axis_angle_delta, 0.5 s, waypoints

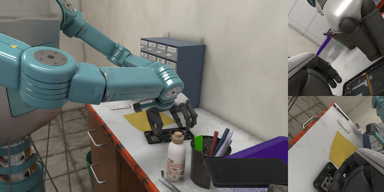R 511 87 30, 13 2 -99, -52 85 -5, 0, tips 18 39 106, 20 51 108, 6 44 66. L 593 161 37, 36 -9 -93, -72 61 -34, 29, tips 15 -23 125, 21 -67 125, 4 -67 125. Camera 655 -542 398, -27 90 -35, 96 29 1

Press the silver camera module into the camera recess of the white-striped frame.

right position: -2.9 -2.9 5.9; rotation: 0.83 0.56 0.05 0.9; gripper: 2.8; thumb: -0.3 -2.2 0.0; index: -0.3 2.6 0.0; middle: 0.0 -0.1 0.8
left position: -4.2 0.0 6.7; gripper: 5.2; thumb: 0.0 1.0 0.0; index: 0.0 -1.3 0.0; middle: 0.0 -1.3 0.0
